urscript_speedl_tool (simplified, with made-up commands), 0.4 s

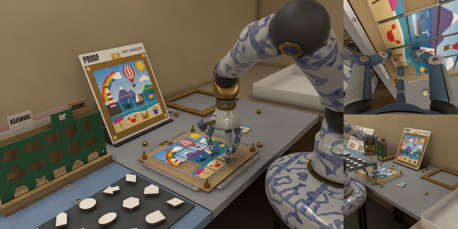R 140 465 821, 0 100 0, -5 0 100, 45, tips 0 -31 146, 27 16 147, -26 15 147. Base. Camera 1321, -2 37 93, 100 6 0

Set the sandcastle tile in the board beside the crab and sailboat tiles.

speedl(in_tool([0.000, 0.000, 0.012, 0.00, 0.00, 0.00]), a=5)
rq_move(201)
set_thumb([0.000, 0.000, 0.000])
set_index([0.000, 0.000, 0.000])
set_middle([0.000, 0.000, 0.000])
set_base([0.000, 0.000, 0.000])
